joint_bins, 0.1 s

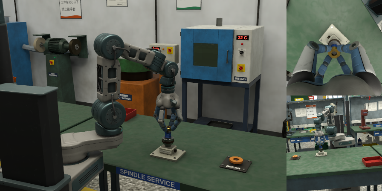R joints 49 -9 -5 125 0 59 -119, 381 -307 138, 0 0 -100, 19 98 0, 30, tips 0 -24 155, 25 0 156, 0 25 156, -25 0 157. Torso joints 559. Base. Camera -1013 -762 678, 89 37 -26, 37 -93 -2

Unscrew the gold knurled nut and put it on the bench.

131 123 129 127 128 128 106 25 128 128 128 128 128 128 128 128 128 128 128 128 128 128 128 128
